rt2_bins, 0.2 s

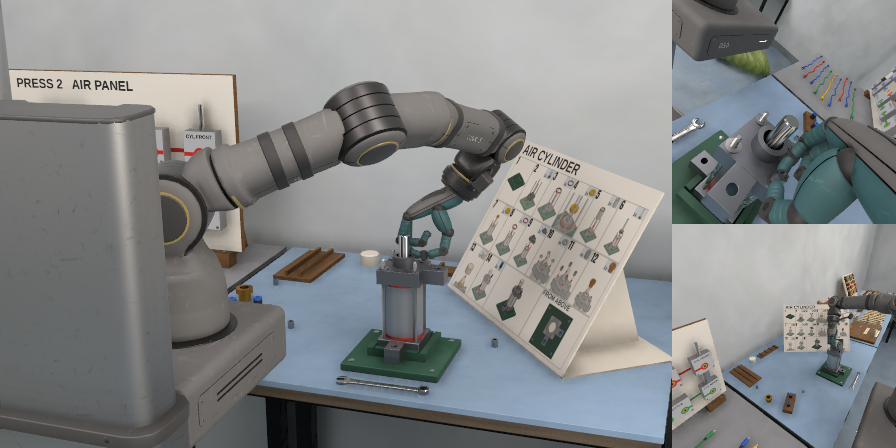R 401 -229 950, -17 -2 -98, -7 100 -1, 4, tips 15 25 91, 16 47 93, 5 36 62. Base. Camera -973 -618 1414, 90 35 -27, 35 -94 -2

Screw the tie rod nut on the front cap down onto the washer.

0 129 128 128 128 128 119 255 130 145 119 130 117 118 129 128 125 128 128 128
